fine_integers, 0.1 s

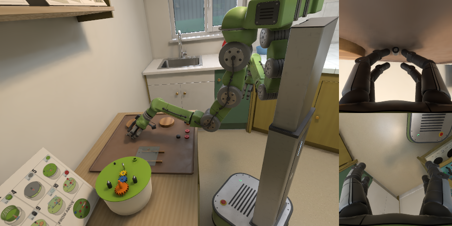R 251 -385 35, 0 0 -100, 0 100 0, 126, tips 18 -74 147, 18 74 147, -18 74 147, -18 -74 147. L 581 472 31, 49 56 -67, -75 66 0, 23, tips 18 20 147, 18 -20 146, -18 -20 146, -18 20 146. Base. Camera -267 874 647, 66 -57 -49, -69 -71 -12
25125,-38500,3456,-3,-31406,-6,12610,1842,-7385,14667,1842,7369,14672,-1842,7369,14672,-1842,-7367,14672,58076,47156,3092,-9691,21292,4314,2340,1807,1964,14683,1842,-1976,14637,-1842,-2035,14646,-1842,2039,14644,0,0,0

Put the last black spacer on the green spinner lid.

25123,-38499,3456,-4,-31411,11,12610,1842,-7381,14668,1842,7362,14674,-1842,7362,14674,-1842,-7362,14675,57969,47103,3132,-9517,20970,4517,2422,1810,1974,14689,1842,-1979,14696,-1842,-2023,14651,-1842,2027,14649,9,-13,0
